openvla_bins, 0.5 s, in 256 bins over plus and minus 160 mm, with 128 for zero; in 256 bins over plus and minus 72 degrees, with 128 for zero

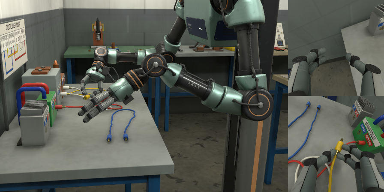R -244 -8 1491, -14 80 -58, -93 -31 -20, 7, tips 0 -8 144, 12 23 147, -12 8 143. L -159 55 936, -79 61 -6, 0 10 99, 49, tips 0 34 145, 12 -33 146, -12 -32 146. Base. Camera 487, 1 -96 -27

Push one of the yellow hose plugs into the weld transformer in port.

128 128 129 128 128 128 0 128 128 128 128 128 128 128 128 128 128 128 128 128 128 128 99 128 128 128 128 128 128 128 128 128 135 146 126
